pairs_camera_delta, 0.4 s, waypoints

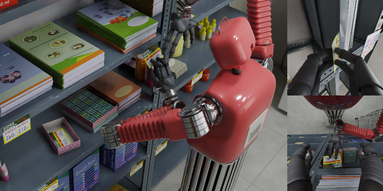R 142 -202 1713, -8 76 64, -65 45 -62, 126, tips 18 -74 147, 18 74 147, -18 74 147, -18 -74 147. L 50 -154 1870, -41 -91 7, 58 -32 -75, 0, tips 18 4 145, 18 -6 146, -18 -6 145, -18 4 145. Camera 2294, 8 -76 -64

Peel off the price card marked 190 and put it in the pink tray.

R: position x=-1 y=+0 z=+0 ring ring_x=+0 ring_y=+0 ring_z=+0 | L: position x=-98 y=+52 z=+19 rotation rx=-0.2 ry=+8.1 rz=-21.8 thumb thumb_x=+0 thumb_y=-30 thumb_z=-21 index index_x=+0 index_y=+45 index_z=-41 middle middle_x=+0 middle_y=+43 middle_z=-37 ring ring_x=+0 ring_y=-43 ring_z=-35
